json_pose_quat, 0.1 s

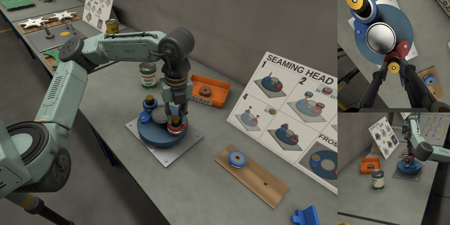R 608 -109 144, 0 -1 -100, 86 -52 0, 28. Base. Camera 300 -393 596, 49 50 -72, 70 -71 -2
{"arm": {"position": [0.608, -0.109, 0.144], "rotation": [0.002, 0.871, 0.491, -0.002], "gripper": 0.028}, "base": [0.000, 0.000, 0.000]}

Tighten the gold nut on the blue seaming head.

{"arm": {"rotation": [0.002, 0.875, 0.484, -0.002], "gripper": 0.017}}
